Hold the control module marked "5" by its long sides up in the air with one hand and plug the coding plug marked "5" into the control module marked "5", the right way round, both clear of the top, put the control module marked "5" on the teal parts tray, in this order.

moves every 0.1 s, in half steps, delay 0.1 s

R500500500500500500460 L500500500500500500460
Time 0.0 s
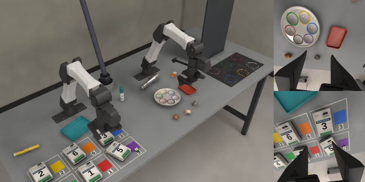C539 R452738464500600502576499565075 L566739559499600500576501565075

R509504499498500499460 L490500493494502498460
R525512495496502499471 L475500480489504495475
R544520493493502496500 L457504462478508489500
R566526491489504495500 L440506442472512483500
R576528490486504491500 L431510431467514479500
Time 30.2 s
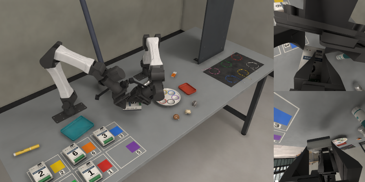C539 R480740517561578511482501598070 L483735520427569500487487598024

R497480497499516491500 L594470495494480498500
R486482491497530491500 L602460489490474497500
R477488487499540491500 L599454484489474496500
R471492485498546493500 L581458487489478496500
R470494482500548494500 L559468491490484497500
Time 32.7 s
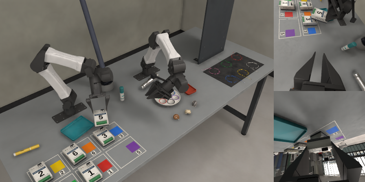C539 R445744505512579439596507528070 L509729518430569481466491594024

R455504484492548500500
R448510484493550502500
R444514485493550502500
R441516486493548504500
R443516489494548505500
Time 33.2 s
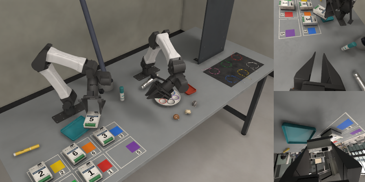C539 R435747503490578438600507493070 L509729518430569481466491594024

R447514490494548505500
R446514492495548503500
R447512494497546503500
R455510497497538503500
R468506496497526503500
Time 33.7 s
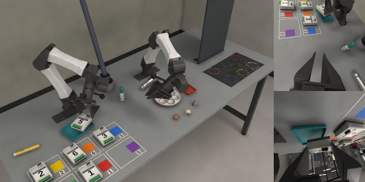C539 R425749502471577443593508463070 L509729518430569481466491594024

R480504498499514504500
R486502498499508504500
hold
hold
hold
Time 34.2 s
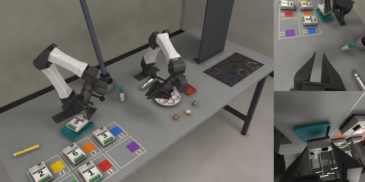C539 R422750502464577446588507452070 L509729517430569481466491594024

R488508498501508504500
R485518500502514507500
R484528499504518507500
R486532498502518507500
R489532495501514504500
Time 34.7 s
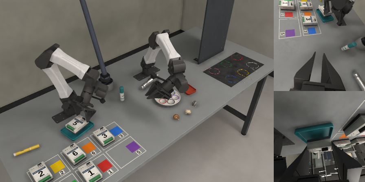C539 R421754502459577451584510446070 L509729517430569481466491594024

R493528496
R494526498
R494524500
R494520500
R494514498499502502500
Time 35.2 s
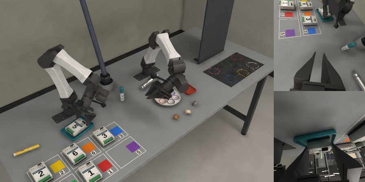C539 R420759502456577453581511443070 L509729517430569481466491594024

hold
hold
hold
R494514500499502502510
hold
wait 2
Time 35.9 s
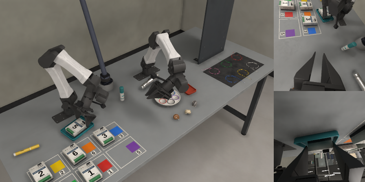C539 R420760502455576453581512443075 L509729517430569481466491594024

R504492499499500498500
R511474504500500494500
R517454505499500489500
R522436505496502484500
R520428498494506477500
R517426491490512470500
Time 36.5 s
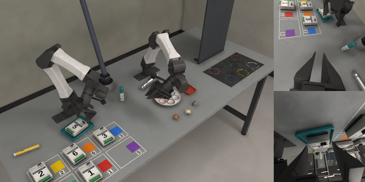C539 R421753503459578452583509444075 L509729517430569481466491594024

R514432488490514465500
R514446490490514470500
R508464494494512477500
R507478498
hold
